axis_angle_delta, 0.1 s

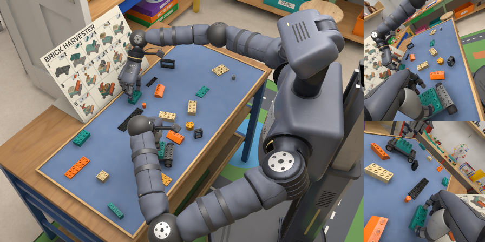R 652 -214 783, 0 0 -100, 15 99 0, 29, tips 15 17 125, 15 77 126, 6 44 74, -10 40 66, -22 39 59. L 467 40 844, -10 -1 -100, -17 98 1, 28, tips 15 -17 125, 15 -77 126, 6 -44 74, -10 -40 66, -21 -39 59. Base. Camera 191 772 1859, 17 -63 -76, -97 -25 0

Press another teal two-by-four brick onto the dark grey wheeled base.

right position: 0.0 0.0 -0.1; rotation: -0.82 0.45 0.37 0.1; gripper: 2.8; thumb: 0.0 0.0 0.0; index: 0.0 -0.1 0.0; middle: 0.0 0.0 0.0; ring: 0.0 0.0 0.0; little: 0.0 0.0 -0.1
left position: 0.0 0.0 -0.1; gripper: 2.8; thumb: 0.0 0.0 0.0; index: 0.0 0.0 0.0; middle: 0.0 0.0 0.0; ring: 0.0 0.0 0.0; little: 0.0 0.0 0.0
base: 0.0 0.0 0.0
